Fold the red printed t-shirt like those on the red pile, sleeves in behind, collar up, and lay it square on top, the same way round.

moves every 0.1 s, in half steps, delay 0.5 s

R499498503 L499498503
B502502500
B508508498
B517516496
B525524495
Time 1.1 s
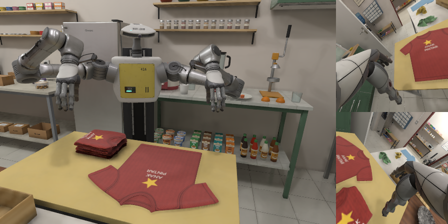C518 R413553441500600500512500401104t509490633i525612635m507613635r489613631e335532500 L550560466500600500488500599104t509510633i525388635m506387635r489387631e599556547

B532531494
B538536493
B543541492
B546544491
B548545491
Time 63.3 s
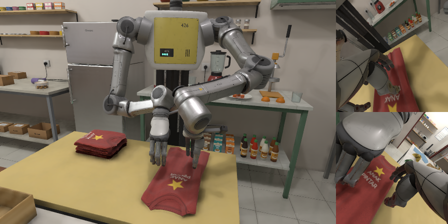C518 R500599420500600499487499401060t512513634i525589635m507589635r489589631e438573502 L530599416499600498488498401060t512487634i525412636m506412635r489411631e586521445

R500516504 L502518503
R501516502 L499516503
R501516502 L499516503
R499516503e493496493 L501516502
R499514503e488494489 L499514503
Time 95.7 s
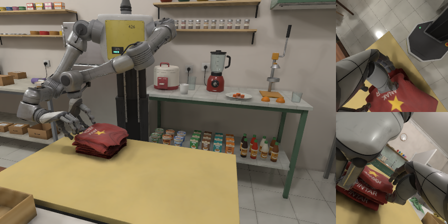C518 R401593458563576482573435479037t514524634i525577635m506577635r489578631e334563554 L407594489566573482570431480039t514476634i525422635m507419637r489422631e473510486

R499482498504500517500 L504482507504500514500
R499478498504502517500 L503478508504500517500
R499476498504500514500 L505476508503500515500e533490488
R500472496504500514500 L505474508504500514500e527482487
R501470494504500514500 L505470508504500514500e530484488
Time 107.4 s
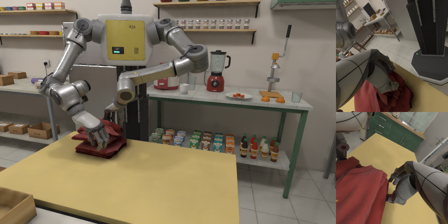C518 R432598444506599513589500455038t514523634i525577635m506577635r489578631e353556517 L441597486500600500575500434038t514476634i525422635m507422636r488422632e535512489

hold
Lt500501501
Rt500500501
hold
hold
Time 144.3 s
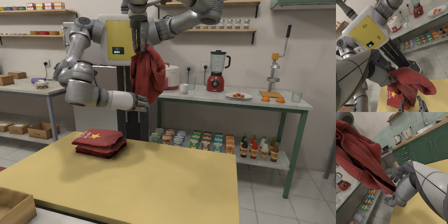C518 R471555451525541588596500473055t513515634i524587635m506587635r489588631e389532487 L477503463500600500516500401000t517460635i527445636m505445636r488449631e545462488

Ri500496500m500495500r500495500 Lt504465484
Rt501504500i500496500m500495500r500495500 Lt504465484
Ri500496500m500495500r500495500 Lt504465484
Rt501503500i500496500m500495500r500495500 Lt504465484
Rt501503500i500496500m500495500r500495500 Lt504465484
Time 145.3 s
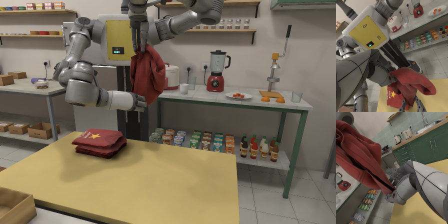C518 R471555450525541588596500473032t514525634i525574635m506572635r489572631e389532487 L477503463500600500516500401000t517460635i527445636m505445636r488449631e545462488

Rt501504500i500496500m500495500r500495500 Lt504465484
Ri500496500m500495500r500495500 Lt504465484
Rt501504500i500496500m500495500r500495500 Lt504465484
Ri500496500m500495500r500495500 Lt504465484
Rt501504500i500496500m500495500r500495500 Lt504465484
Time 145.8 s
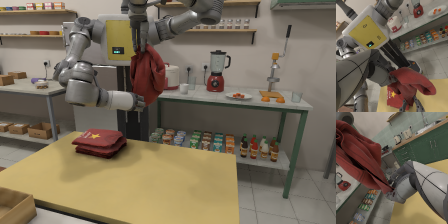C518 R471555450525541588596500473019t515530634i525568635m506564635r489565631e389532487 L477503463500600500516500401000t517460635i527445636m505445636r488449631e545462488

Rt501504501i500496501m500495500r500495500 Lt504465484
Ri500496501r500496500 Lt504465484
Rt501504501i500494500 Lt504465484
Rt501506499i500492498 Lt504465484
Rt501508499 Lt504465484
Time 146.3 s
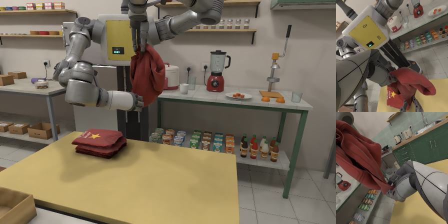C518 R471555451525541588596500473007t516536634i525562635m506556635r489557631e389532487 L477503463500600500516500401000t517460635i527445636m505445636r488449631e545462488

Rt501508499 Lt504465484
Rt502514496i497494498m500495497 Lt504465484
Rt503526490i495487495m500491495 Lt504465484
Rt505536483i494480491m499487493 Lt504465484
Rt505536482i495480490 Lt504465484
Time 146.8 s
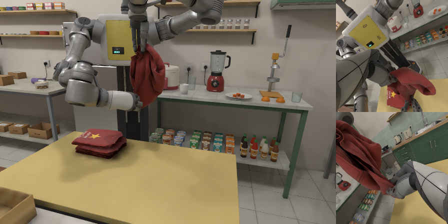C518 R471555450525541588596500473000t517539635i526555636m506553636r489551632e389532487 L477503463500600500516500401000t517460635i527445636m505445636r488449631e545462488

Rt505536482i496480490 Lt504465484
Rt504535483 Lt504465484
Rt504535483i494480491 Lt504465484
Rt504534483 Lt504465484
Rt504535483 Lt504465484
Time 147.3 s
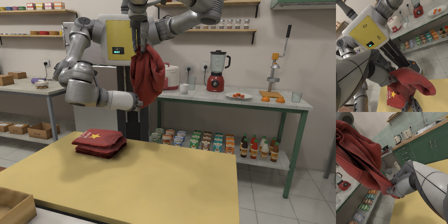C518 R471555450525541588596500473000t517541635i524554636m508554637r489551632e389532487 L477503463500600500516500401000t517460635i527445636m505445636r488449631e545462488

Rt504535483 Lt504465484
Rt504535483 Lt504465484
Rt504535483 Lt504465484
Rt504535483 Lt504465484
Rt504535483 Lt504465484
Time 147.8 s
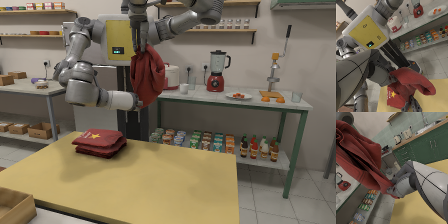C518 R471555450525541588596500473000t517542635i526553635m508554637r489551632e389532487 L477503463500600500516500401000t517460635i527445636m505445636r488449631e545462488

Rt504535483 Lt504465484
Rt504535483 Lt504465484
Rt504535483 Lt504465484
Rt504535483 Lt504465484
Rt504535483 Lt504465484
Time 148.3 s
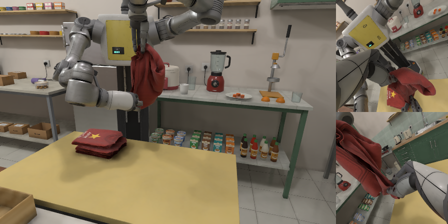C518 R471555450525541588596500473000t517542635i526553635m508554637r489551632e389532487 L477503463500600500516500401000t517460635i527445636m505445636r488449631e545462488

Rt504535483 Lt504465484
Rt504535483 Lt504465484
Rt504535483 Lt504465484
Rt504535483 Lt504465484
Rt504535483 Lt504465484
Rt504535483 Lt504465484
Rt504535483 Lt504465484
Rt504535483 Lt504465484
R497494499498500501500t504535483 L499498503500498500500t504465484
R497488488492500503500t504535483 L504500502500496500500t504465484
R496480479488500503500t504535483 L507500500500492500500t504465484
R497474473486500504500t504535483 L509500499500490500500t504465484
R498472471482500505500t504535483 L509502499498490501500t504465484
R498468471480500506500t504535483 L509502499498490501500t504465484
R497464469480500506500t504535483 L511502498500488500500t504465484
R497462466479500504500t504535483 L512502497500486500500t504465484
R497460466477500505500t504535483 L512504497500486500500t504465484
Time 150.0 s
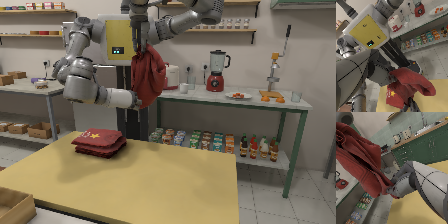C518 R471553447524545586596500473000t517542635i526553635m508554637r489551632e390529486 L478504463500600500519500402000t517460635i527445636m505445636r488449631e547463489

R498456468477500508500t504535483 L514506496499486498500t504465484
R499452469474500507500t504535483 L514506496499484498500t504465484e512500507
R500450471474500507500t504535483 L513506494500484500500t504465484e513500509
R500448474474500507500t504535483 L515504493500484500500t504465484
R501448476474500507500t504535483 L515506493500484500500t504465484
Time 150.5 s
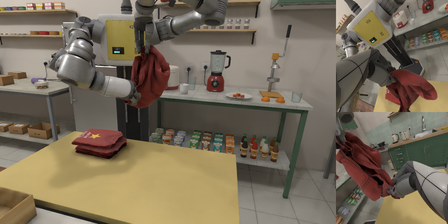C518 R471545437522561576596500473000t517542635i526553635m508554636r489551632e391519480 L482505461500600500530500405000t517460635i527445636m505445636r488449631e551463491

R500446478474500507500t504535483 L515508493500484500500t504465484
R503444482474500507500t504535483 L515508493500482500500t504465484
R504442483473500506500t504535483 L513508491500480500500t504465484
R503442486473500506500t504535483 L513508491497480499500t504465484
R504442488475500506500t504535483 L515508490497480499500t504465484
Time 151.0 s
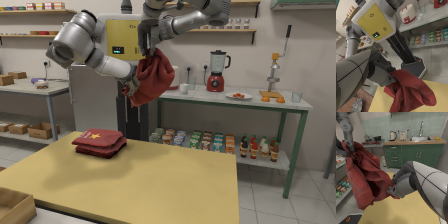C518 R471534428517578560596500473000t517542635i526553635m508554636r489551632e392508476 L486507459500600500543500410000t517459635i527445636m505445636r488449631e555463494

R505442490475500506500t504535483e503454491 L513508491500480500500t504465484
R505440490475500506500t504535483 L513510491500480500500t504465484
R506442491475500506500t504535483 L512510490500482500500t504465484
R506444494477500505500t504535483 L512508490500484500500t504465484
R507446496480500506500t504535483 L511508491498484501500t504465484e505498504
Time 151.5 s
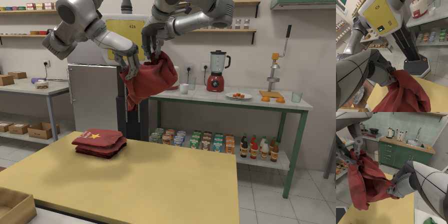C518 R472519420511591539596500473000t517542635i526553635m508554636r489551632e392498474 L491510456500600500558500419000t517459635i527445636m505445636r488449631e560465497

R506448498482500505500t504535483 L511510491500484500500t504466484e505502504
R506452501482500505500t504535483 L509508492499486498500t504466484e504508502
R504454500483500504500t504535483 L507508493499488498500t504466484e501504502
R506460501486500504500t504535483 L506506494500488500500t504466484e501504502
R502470503489500502500t504535483 L505504497500492500500t504466484
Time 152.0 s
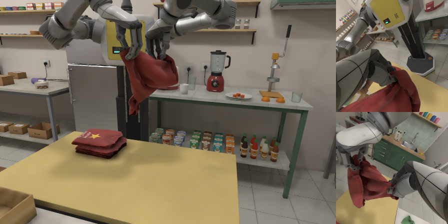C518 R474505416505598518596500473000t517542635i526553635m508554636r489551632e392488472 L495513453500600500571500430000t517459635i527445636m505445636r488449631e563466500

R499482503494500502500t504535483 Lt504466484
Rt504535483 L499500503t504466484
Rt504535483 Lt504466484
Rt504535483 L498498504500498500500t504466484
Rt504535483 Lt504466484
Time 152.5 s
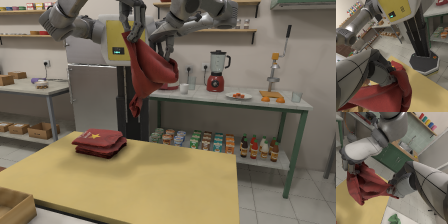C518 R476493414501600502596500473000t517542635i526553635m508554636r489551632e393481471 L498516450500600500580500440000t517459635i527445636m505445636r488449631e565466502

Rt504535483 Lt504466484
Rt504535483 Lt504466484
Rt504535483 Lt504466484
Rt504535483 Lt504466484
Rt504535483 L497500502t504468485i493520491m501510495r500498501
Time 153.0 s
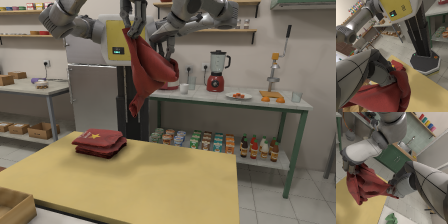C518 R476491414500600500596500473000t517542635i526553635m508554636r489551632e394479471 L498516449500600500581500441000t517459635i527445636m505445636r488449631e566466502

Rt504535483 Lt501486494i497504498m501496499r500487502
Rt504535483 Lt497513499i500479501m501475500r500469502
Rt504535483 Lt495530500i500468500m499469501r500466501
Rt504535483 Lt494536500i499465498m499469499r501478499
Rt504535483 Lt496524499i498479498m500485499r501491498
Rt504535483 Lt499508499i498493499m500494499r500493498
Rt504535483 Lt500499500
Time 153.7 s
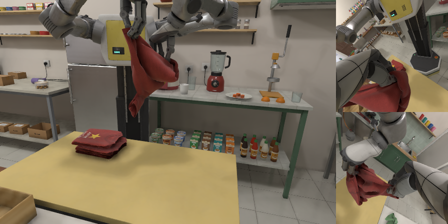C518 R477491414500600500596500473000t517542635i526553635m508554636r489551632e394479471 L498516449500600500581500441000t517459634i526443637m507441636r488441633e566466502

Rt504535483
Rt504535483
Rt504535483
Rt504535483
Rt504535483
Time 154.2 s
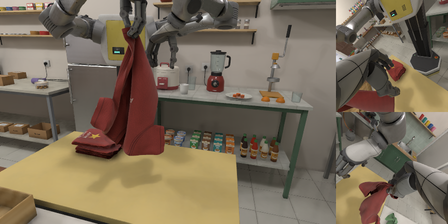C518 R476491414500600500596500473000t517542635i526553635m508554636r489551632e394479471 L498516449500600500581500441068t512492634i525408635m506409636r489410631e566466502

Rt504535483
Rt504535483 L499496506498500501500
Rt504535483 L502490511497498502500
Rt504535483 L506486517495494503500
Rt504535483 L508484523492492505500
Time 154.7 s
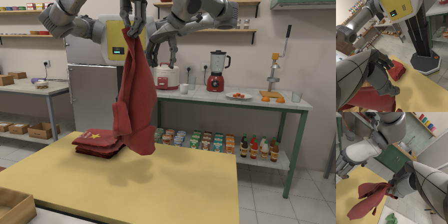C518 R476491414500600500596500473000t517542635i526553635m508554636r489551632e394479471 L498516449500600500581500441065t512490634i525408635m506409636r489408631e566466502

Rt504535483 L508484528490492506500
Rt504535483 L508488531490492506500
Rt504535483 L506492532490490506500
Rt504535483 L504496533487488509500
Rt504535483 L501500535484488508500
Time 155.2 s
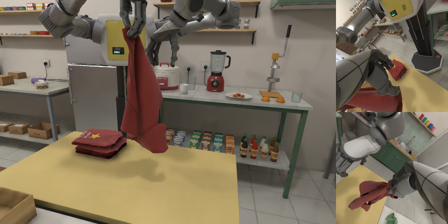C518 R476491414500600500596500473000t517542635i526553635m508554636r489551632e394479471 L499514451498600497583500444065t512490634i525408635m506409636r489408631e569466505

Rt504535483 L500510538484488508500
Rt504535483 L499514539482486509500
Rt504535483 L499520539482486509500
Rt504535483 L498526537484488508500
Rt504535483 L497530535484488508500e520494549
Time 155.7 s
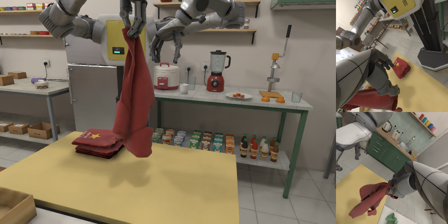C518 R476491414500600500596500473000t517542635i526553635m508554636r489551632e394479471 L501512458493599485588499452065t512490634i525408635m506409636r489408631e578464517

Rt504535483 L494530532485490507500e516492544
Rt504535483 L495526529487492506500e514500536
Rt504535483 L496522524491494504500
Rt504535483 L497512514495496503500
Rt504535483
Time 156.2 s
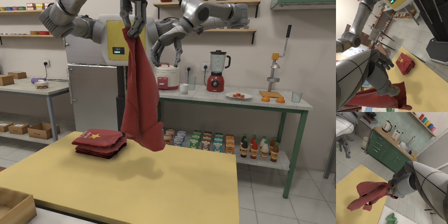C518 R477491414500600500596500473000t517542635i526553635m508554636r489551632e394479471 L501518467488594469593499463065t512490634i525408635m506409636r489408631e588463533

Rt504535483
Rt504535483
Rt504535483
Rt504535483
Rt504535483
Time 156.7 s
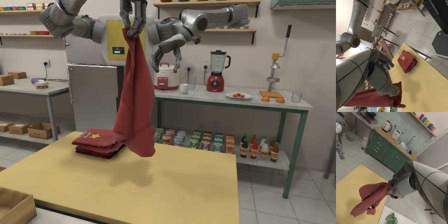C518 R476491414500600500596500473000t517542635i526553635m508554636r489551632e394479471 L501524472487591460595500469065t512490634i525408635m506409636r489408631e591462543

Rt504535483
Rt504535483
Rt504535483
Rt504535483
Rt504535483
